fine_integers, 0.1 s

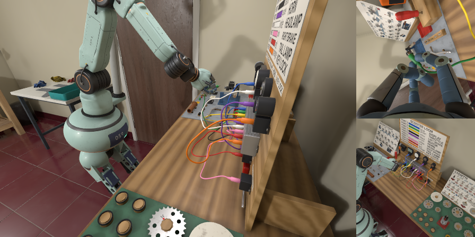R 522 199 1064, 43 74 -51, -76 -1 -66, 18, tips 0 28 102, 11 0 143, -12 -1 144. Base. Camera 658 -554 1305, -35 80 -48, 92 38 -4
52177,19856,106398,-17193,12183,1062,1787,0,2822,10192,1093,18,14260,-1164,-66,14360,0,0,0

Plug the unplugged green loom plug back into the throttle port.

54750,19428,108780,-15380,14645,854,295,0,2814,10153,-603,-146,13387,640,-130,13476,14,1,0
